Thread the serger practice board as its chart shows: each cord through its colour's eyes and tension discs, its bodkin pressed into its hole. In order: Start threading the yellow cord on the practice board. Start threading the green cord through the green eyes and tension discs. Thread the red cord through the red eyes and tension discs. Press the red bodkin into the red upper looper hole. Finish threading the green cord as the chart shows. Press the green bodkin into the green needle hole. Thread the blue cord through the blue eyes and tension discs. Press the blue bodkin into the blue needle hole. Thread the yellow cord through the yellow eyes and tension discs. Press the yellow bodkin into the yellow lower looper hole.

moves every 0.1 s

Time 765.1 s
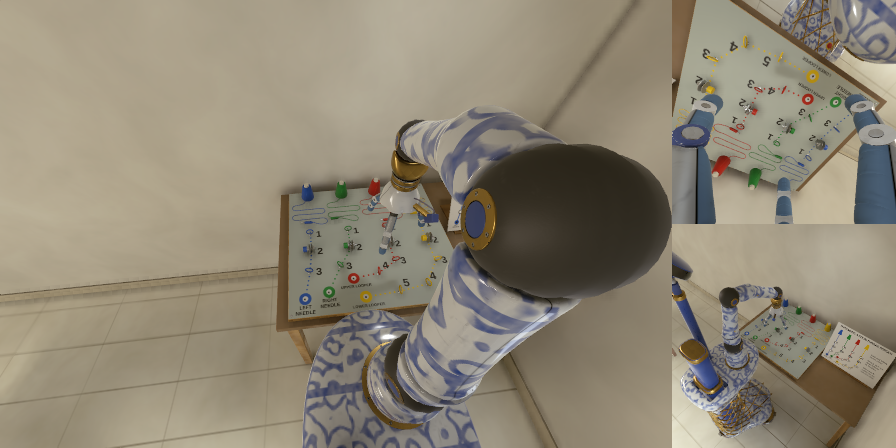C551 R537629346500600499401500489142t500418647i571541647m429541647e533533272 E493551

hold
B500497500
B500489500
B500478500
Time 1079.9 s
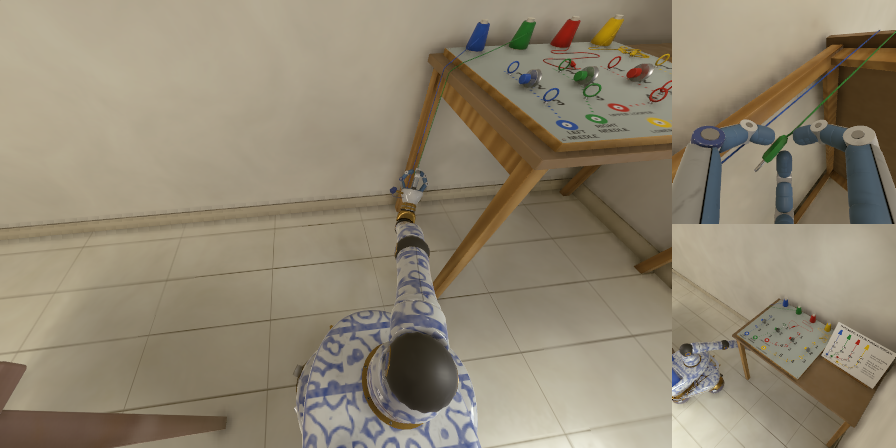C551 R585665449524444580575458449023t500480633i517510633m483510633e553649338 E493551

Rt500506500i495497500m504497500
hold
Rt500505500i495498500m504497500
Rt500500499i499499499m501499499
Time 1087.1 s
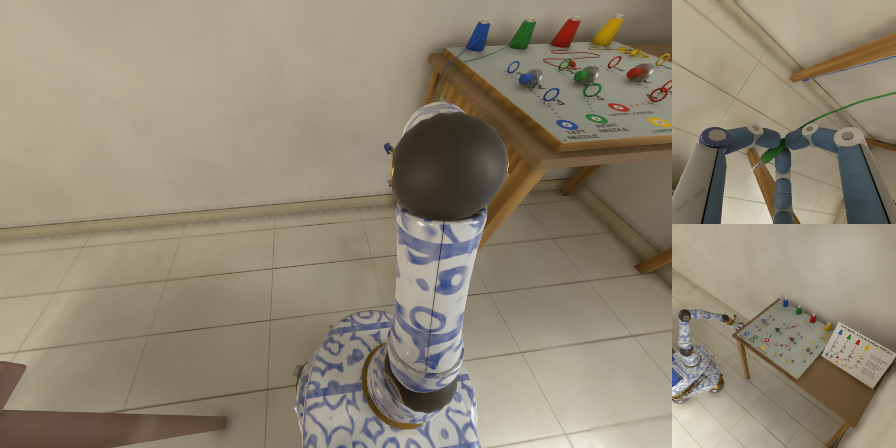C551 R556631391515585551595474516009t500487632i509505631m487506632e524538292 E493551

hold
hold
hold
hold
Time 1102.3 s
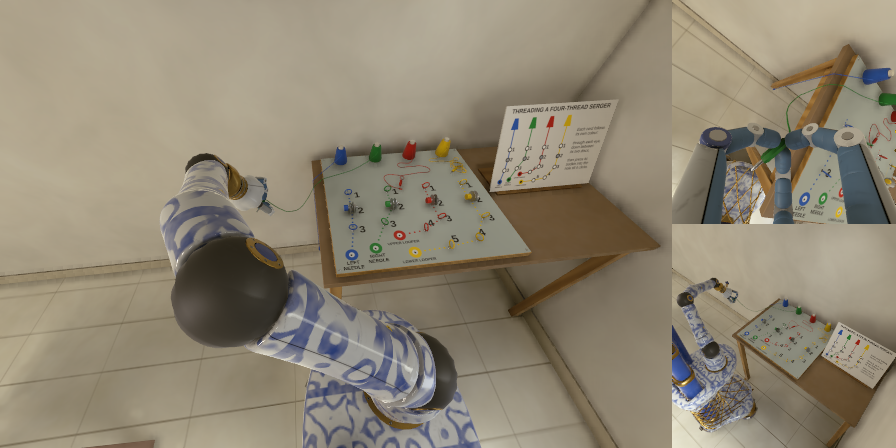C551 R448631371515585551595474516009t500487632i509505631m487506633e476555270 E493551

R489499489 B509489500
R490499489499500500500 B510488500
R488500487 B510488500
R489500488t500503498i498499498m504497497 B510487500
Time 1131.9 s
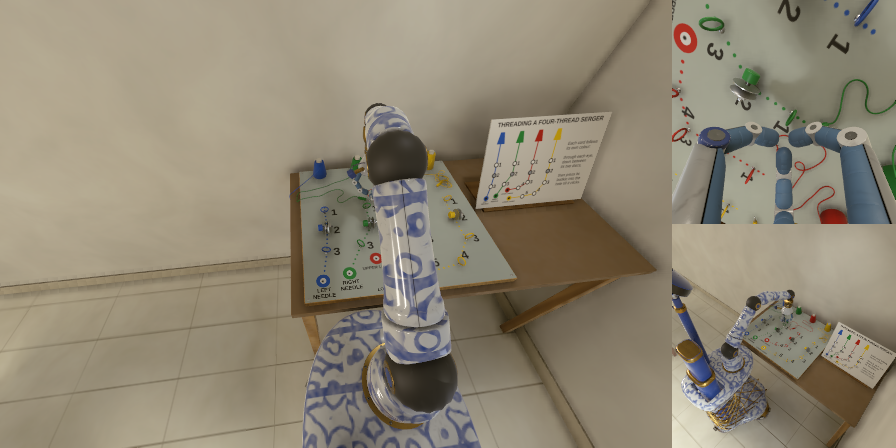C551 R530647394502599483486517598013t500485633i512507633m487507632e523562327 E493551

hold
hold
hold
hold
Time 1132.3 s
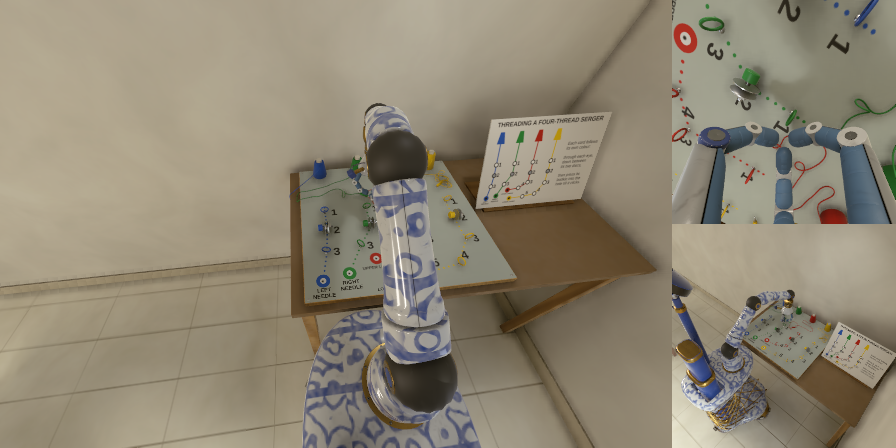C551 R530647394502599483486517598013t500485633i512507633m487507632e523562327 E493551

hold
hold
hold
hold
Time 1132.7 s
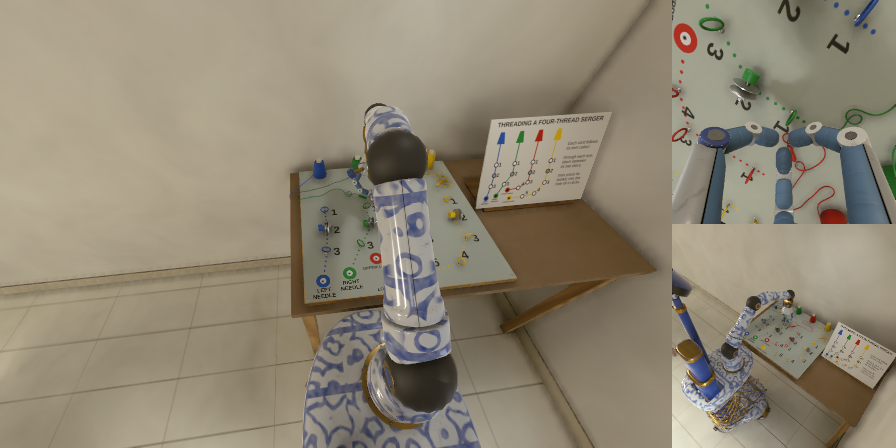C551 R530647394502599483486517598013t500485633i512507633m487507632e523562327 E493551

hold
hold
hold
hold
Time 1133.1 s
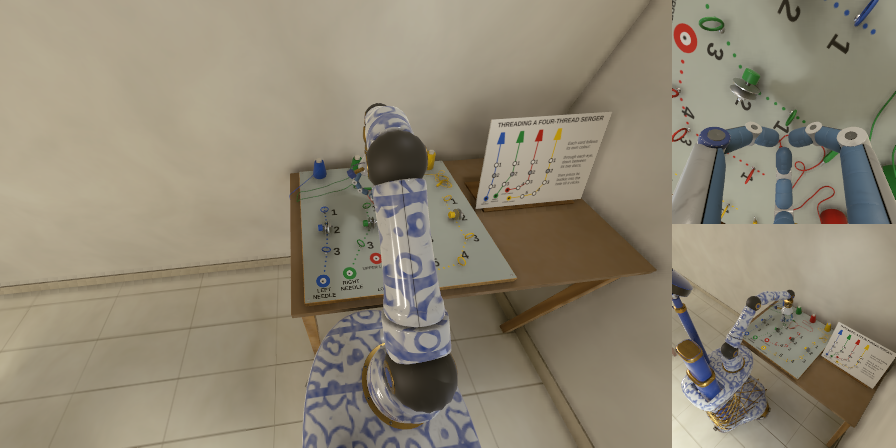C551 R530647394502599483486517598013t500485633i512507633m487507632e523562327 E493551

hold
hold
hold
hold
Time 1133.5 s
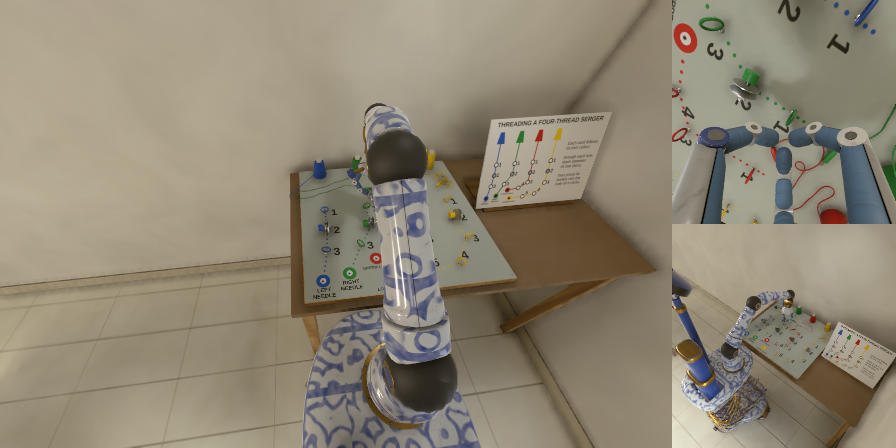C551 R530647394502599483486517598013t500485633i512507633m487507632e523562327 E493551

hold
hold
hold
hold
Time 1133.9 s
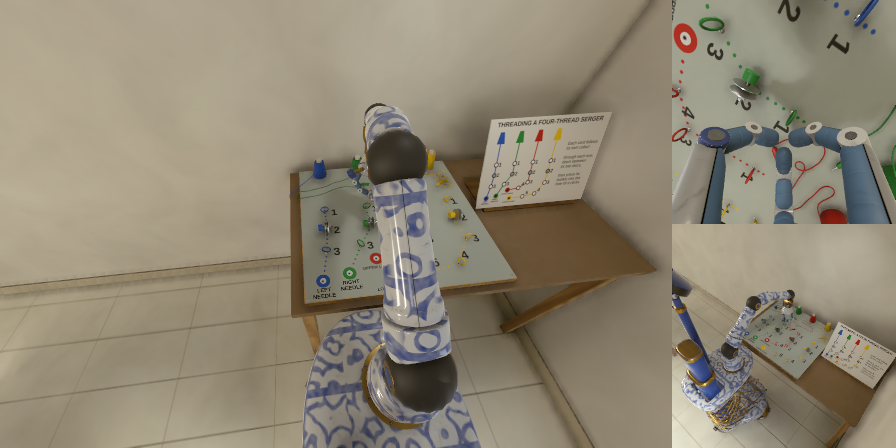C551 R530647394502599483486517598013t500485633i512507633m487507632e523562327 E493551

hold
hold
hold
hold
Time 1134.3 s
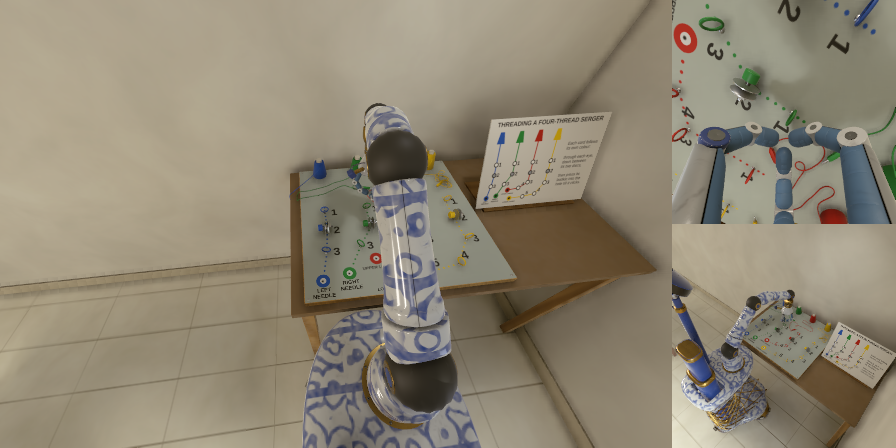C551 R530647394502599483486517598013t500485633i512507633m487507632e523562327 E493551

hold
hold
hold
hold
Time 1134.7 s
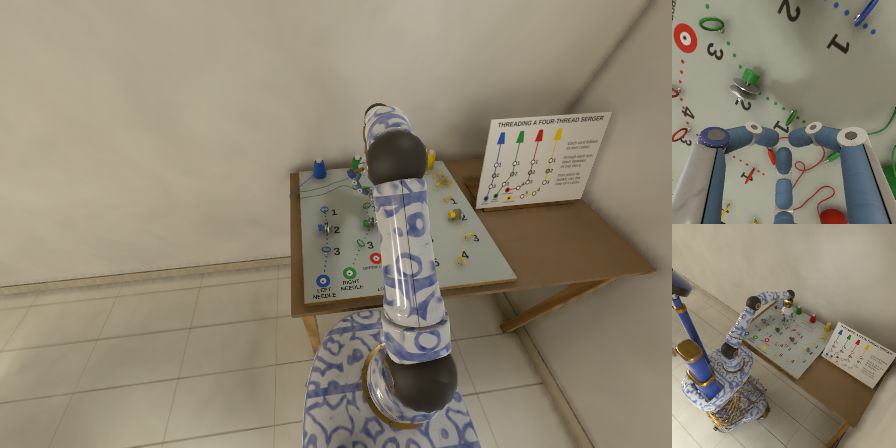C551 R530647394502599483486517598013t500485633i512507633m487507632e523562327 E493551

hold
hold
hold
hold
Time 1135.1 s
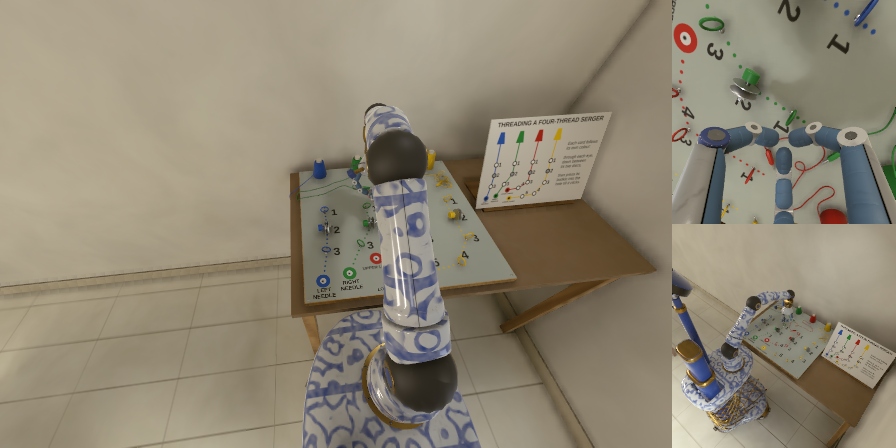C551 R530647394502599483486517598013t500485633i512507633m487507632e523562327 E493551

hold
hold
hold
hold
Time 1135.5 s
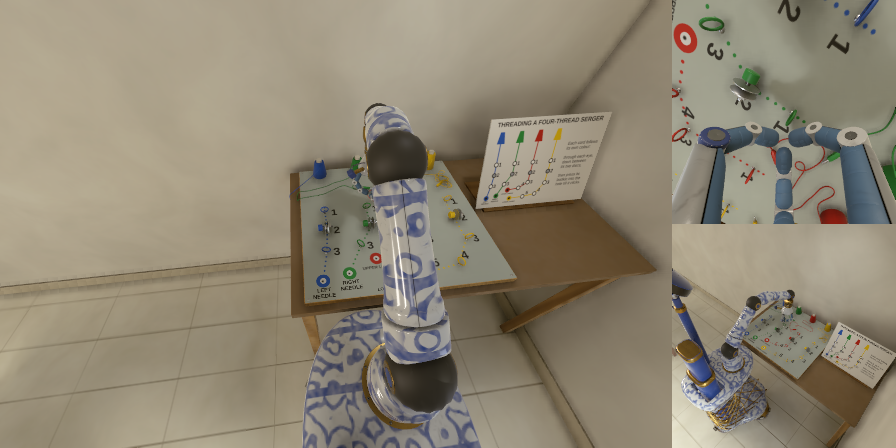C551 R530647394502599483486517598013t500485633i512507633m487507632e523562327 E493551

R500499500502500500500t500499500i502501500m499501500
R500500500505500501500t500498500m498501500
R500506499510500502500
R500512498514500502500i501501500
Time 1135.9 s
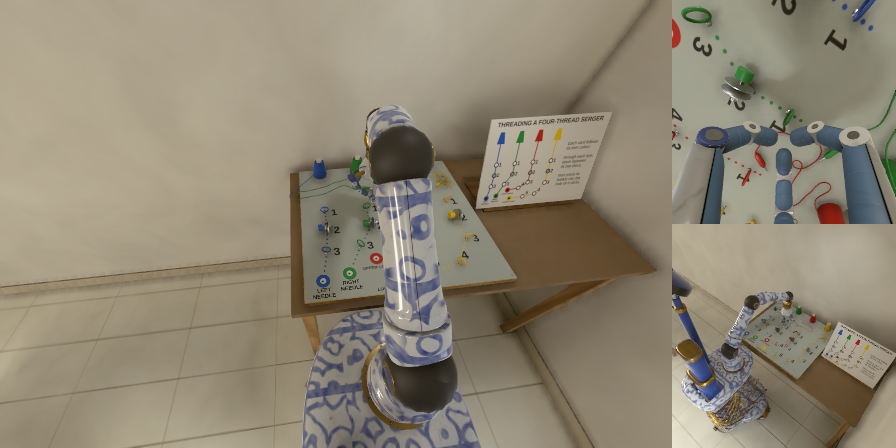C551 R530649394500600494486506599017t500483633i514508633m486508632e523558323 E493551

R500508499510500501500
R500502500
hold
hold
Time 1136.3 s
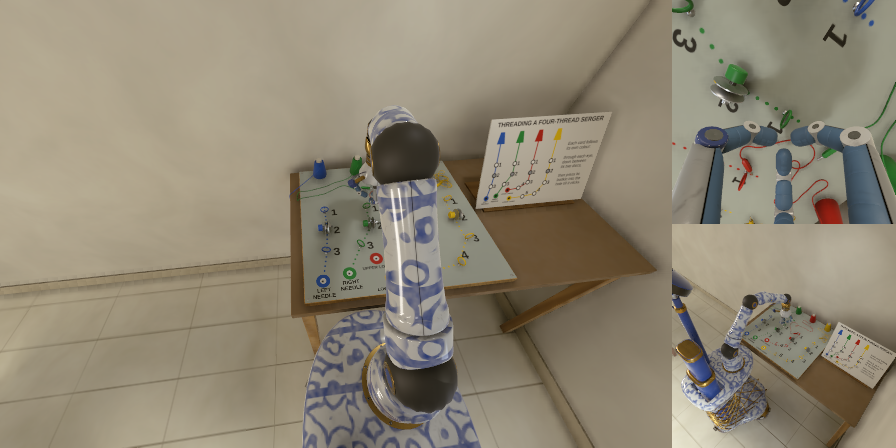C551 R530651394500600500486500599018t500483633i514508633m485508633e523555320 E493551

hold
hold
hold
R501504515
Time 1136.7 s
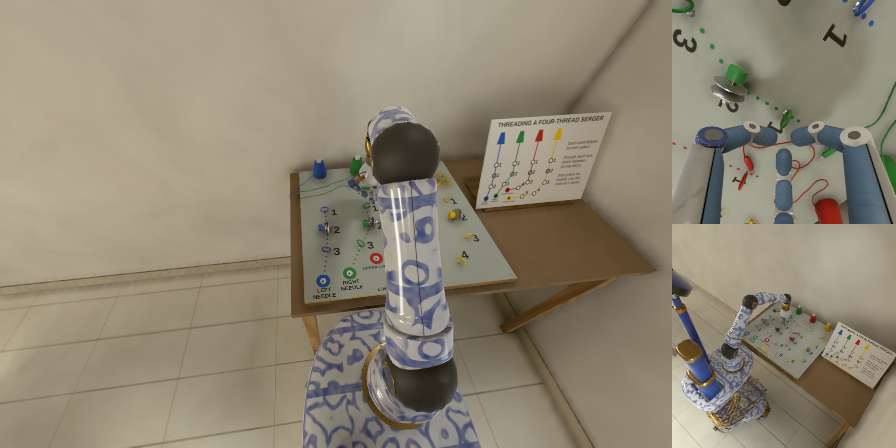C551 R530651395500600500486500599018t500483633i514508633m485508633e523555320 E493551

R502509531
R503513539
R503512540
R503511540
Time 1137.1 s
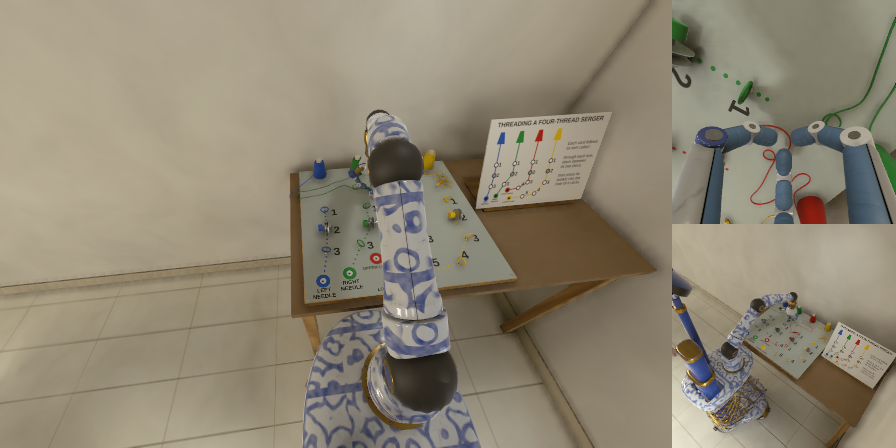C551 R531656412500600499486501599018t500483633i514509633m485508633e525569332 E493551

R503510536
R501507521
hold
hold
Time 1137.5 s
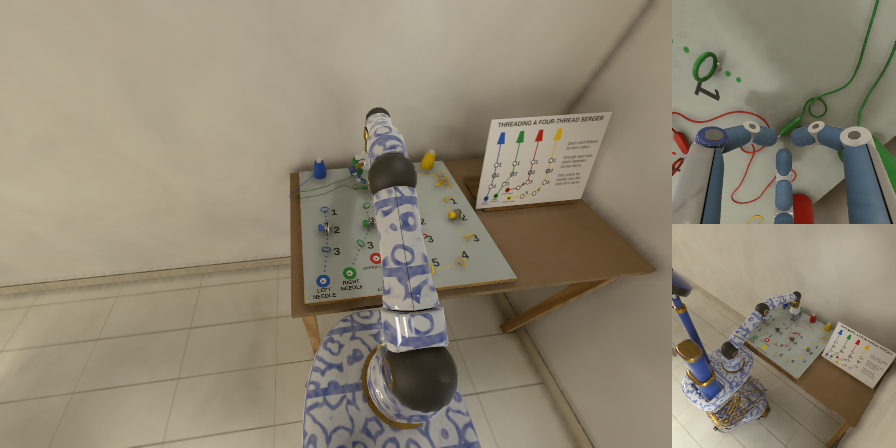C551 R532658419500600499486501599018t500483633i514509633m485508633e527582340 E493551

hold
hold
hold
hold
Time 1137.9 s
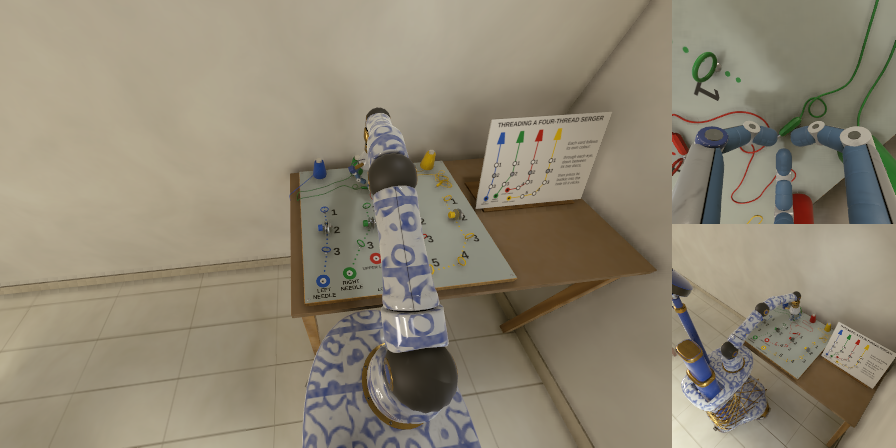C551 R531658419500600500486500599018t500483633i514509633m485508633e527581339 E493551

R496505501
R492511502
R494512501
R498509500
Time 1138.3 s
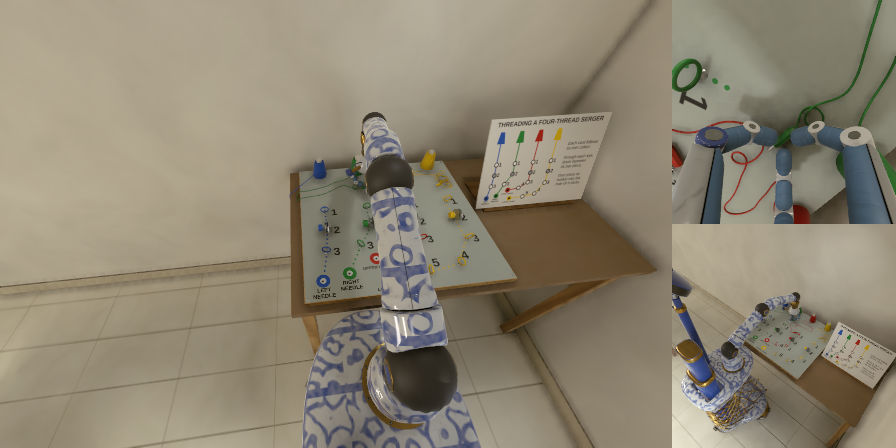C551 R529662420500600500486500599018t500483633i514509633m485508633e526583340 E493551

R500505500
hold
hold
hold
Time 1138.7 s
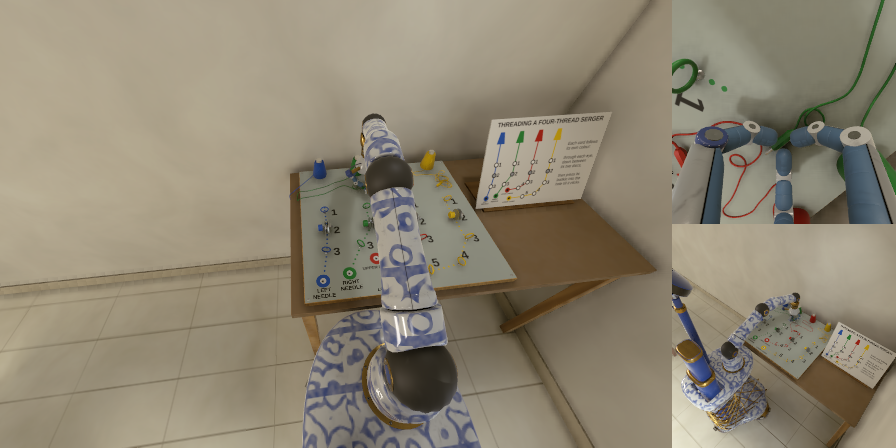C551 R529663420500600500486500599017t500483633i514508632m485508632e526584340 E493551

Ri501501501
hold
hold
Ri502501502
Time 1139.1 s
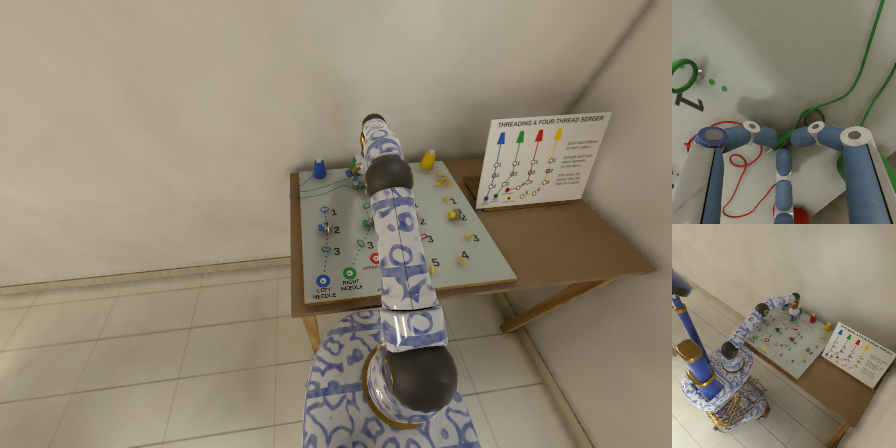C551 R529663420500600500486500599018t500483633i514508632m485508632e526584340 E493551

Rm500501501
R501500500
R501499500
R501498500
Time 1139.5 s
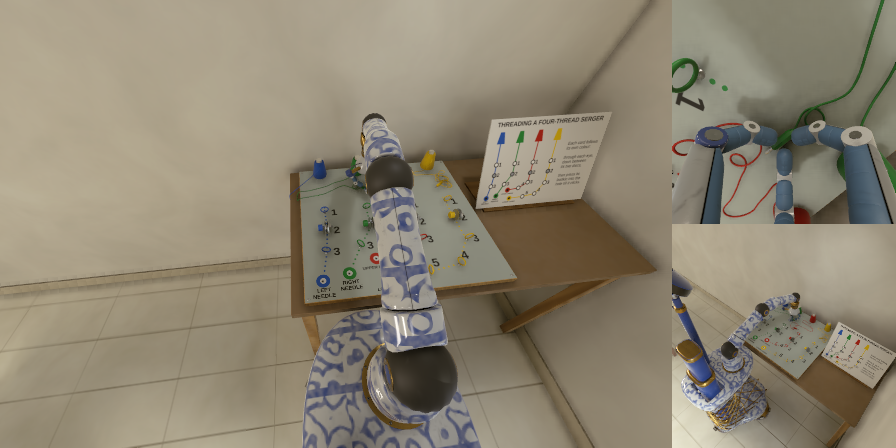C551 R529662420500600500486500599019t500483633i516509633m485509633e526584340 E493551

R500497500m500499500
R500497500
R500497500i499499499
R500497500
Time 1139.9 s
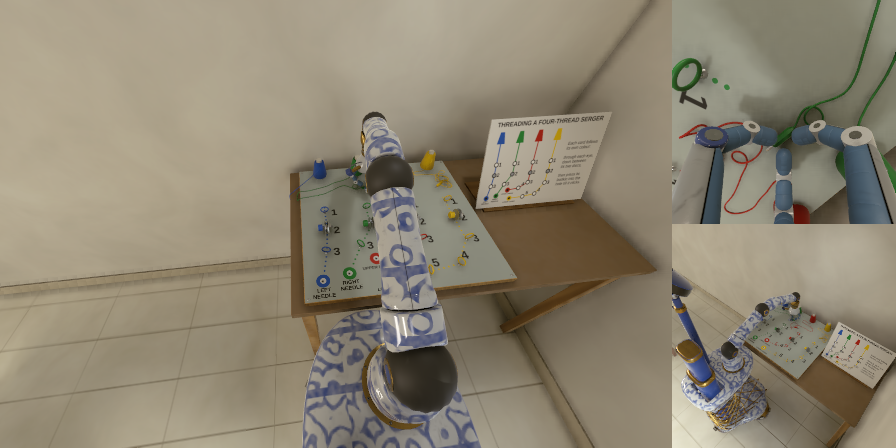C551 R529661420500600500486500599019t500483633i516509633m485508633e526583340 E493551

R500495500t500498500i501500499m498501500
R500491499
R500488499i501501500
R500487500
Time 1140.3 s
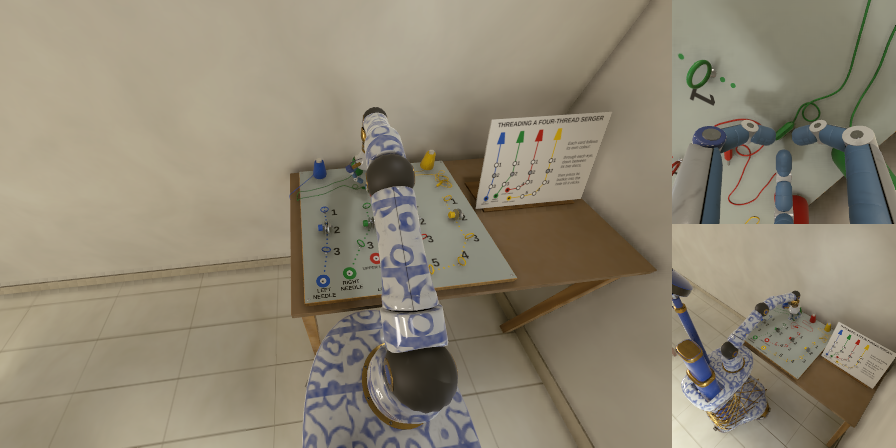C551 R529657420500600500486500599022t500481633i516509633m484509633e526582340 E493551

R500488500
R500493500
hold
hold
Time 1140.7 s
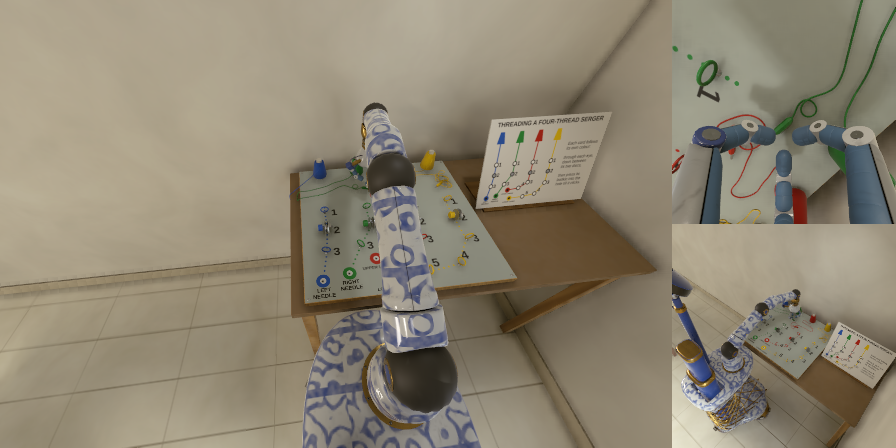C551 R529655420500600500486500599022t500481633i516509633m483509633e526581339 E493551

hold
hold
hold
hold
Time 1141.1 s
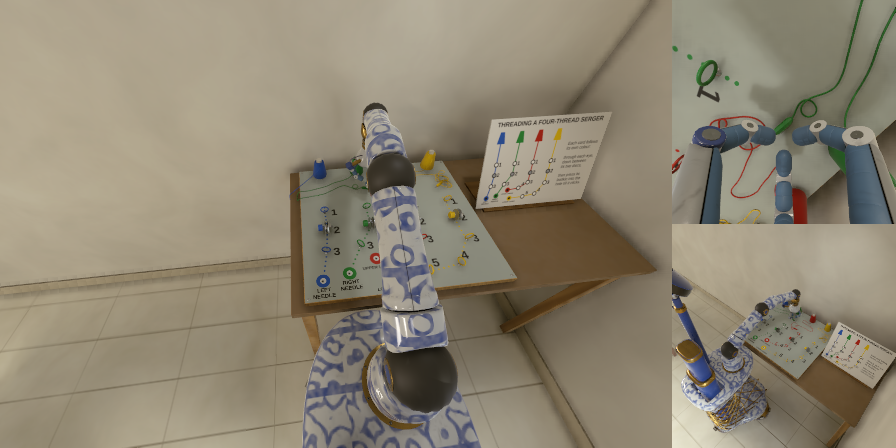C551 R529655420500600500486500599022t500481633i516509633m483509633e526581339 E493551

hold
hold
hold
hold
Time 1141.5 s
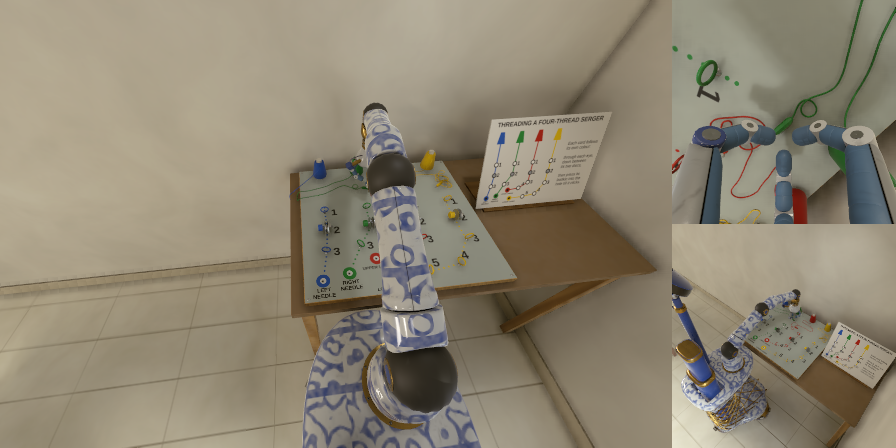C551 R529655420500600500486500599022t500481633i516509633m483509633e526581339 E493551

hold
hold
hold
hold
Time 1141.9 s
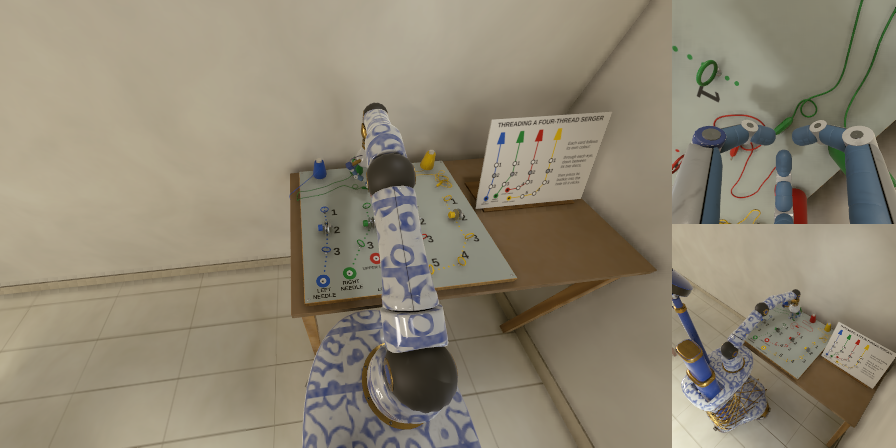C551 R529655420500600500486500599022t500481633i516509633m483509633e526581339 E493551

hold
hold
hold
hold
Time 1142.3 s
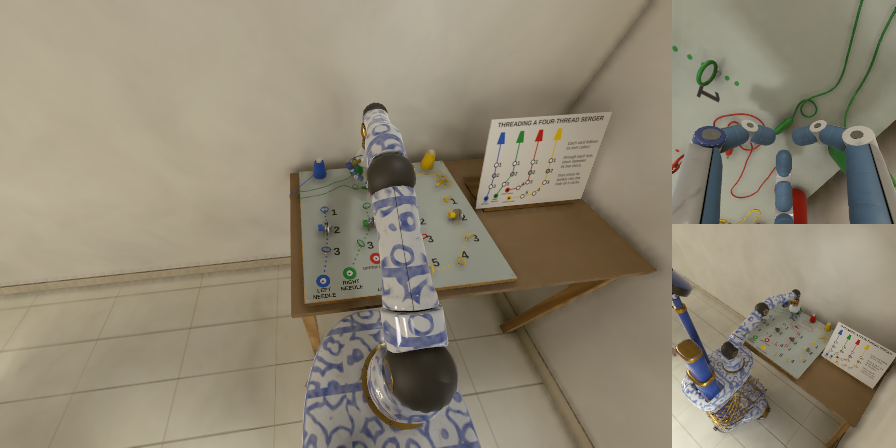C551 R529655420500600500486500599022t500481633i516509633m483509633e526581339 E493551

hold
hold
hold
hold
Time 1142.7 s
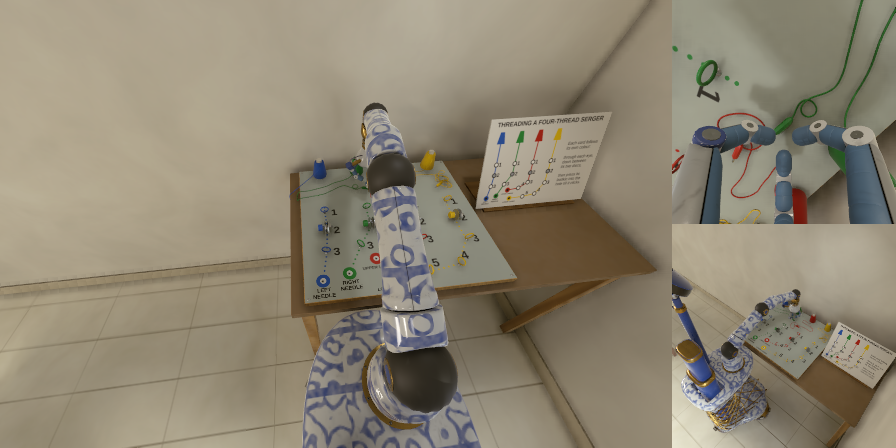C551 R529655420500600500486500599022t500481633i516509633m483509633e526581339 E493551

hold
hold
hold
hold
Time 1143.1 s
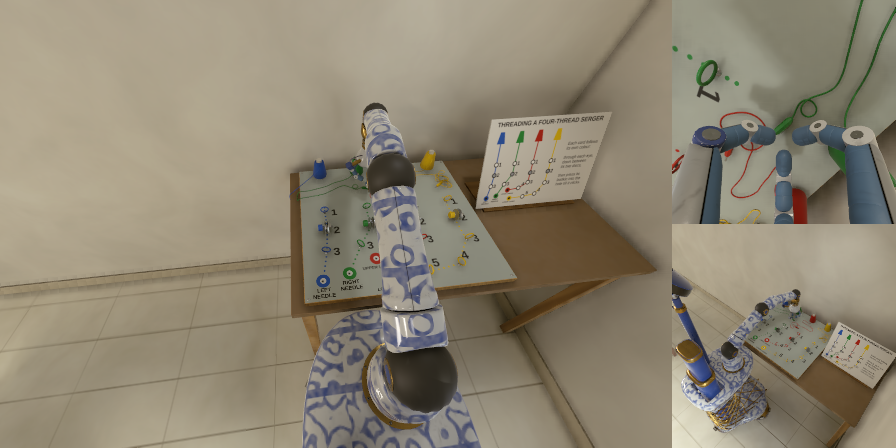C551 R529655420500600500486500599022t500481633i516509633m483509633e526581339 E493551

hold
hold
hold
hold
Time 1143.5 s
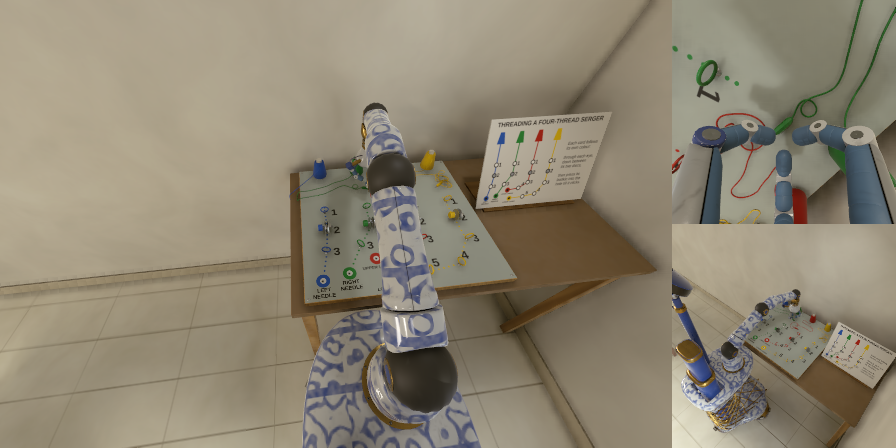C551 R529655420500600500486500599022t500481633i516509633m483509633e526581339 E493551

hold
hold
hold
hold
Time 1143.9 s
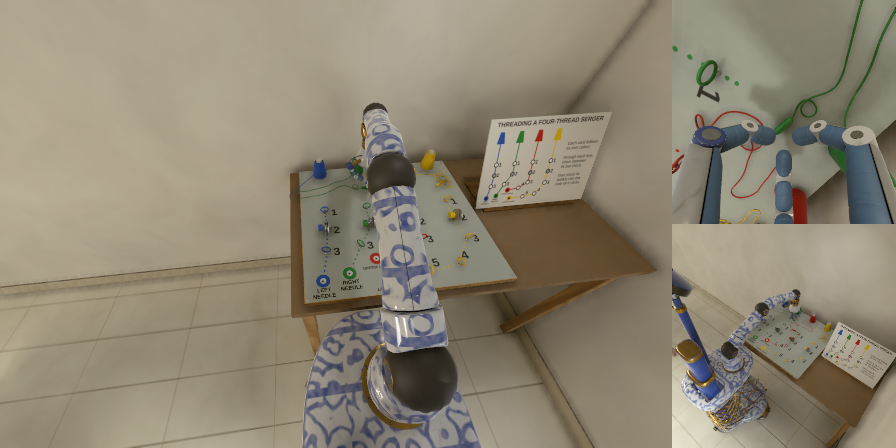C551 R529655420500600500486500599022t500481633i516509633m483509633e526581339 E493551

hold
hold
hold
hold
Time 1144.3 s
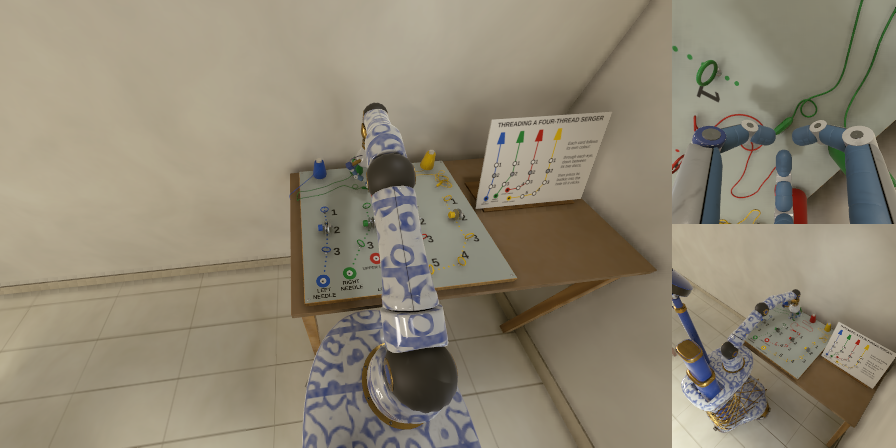C551 R529655420500600500486500599022t500481633i516509633m483509633e526581339 E493551

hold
R501496500t500501500m501500500
R501492500t500503499i497499499m503498498
R500490500t500502500i499499500m502499500
